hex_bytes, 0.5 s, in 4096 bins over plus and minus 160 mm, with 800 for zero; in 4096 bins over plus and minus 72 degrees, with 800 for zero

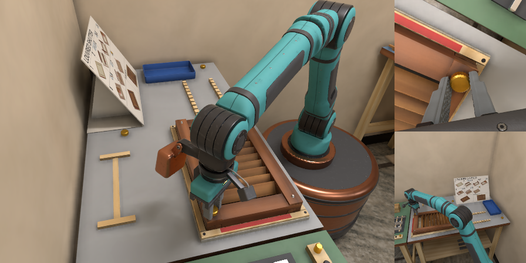R 43 539 398, 0 100 0, -60 0 -80, 25. Camera 607, 1 62 78, 100 -2 0

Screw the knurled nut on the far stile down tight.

8037FC8027FA802E86FFF
